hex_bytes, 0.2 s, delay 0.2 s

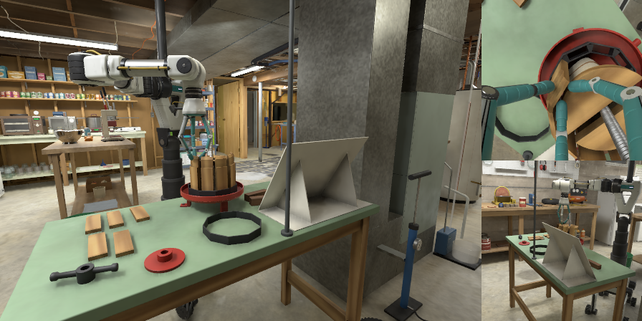R -165 134 843, -1 100 -2, 66 2 75, 21, tips 0 -17 200, 15 8 199, -15 9 200. Base. Camera 342, 0 18 98, 100 1 0

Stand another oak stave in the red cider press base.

8D46E975C7FD7D778ECD68007E87FC80D80B7F67F67FD800800800800
